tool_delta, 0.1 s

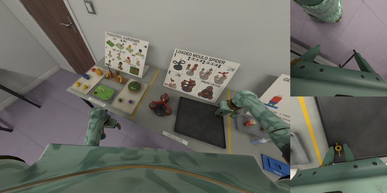R 522 632 273, -1 100 0, -96 -1 28, 30. L -231 656 183, 0 100 0, -100 0 5, 110. Base. Camera 660, 0 83 55, 100 0 0

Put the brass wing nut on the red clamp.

R500500509500500500500 L500500500 B500500500
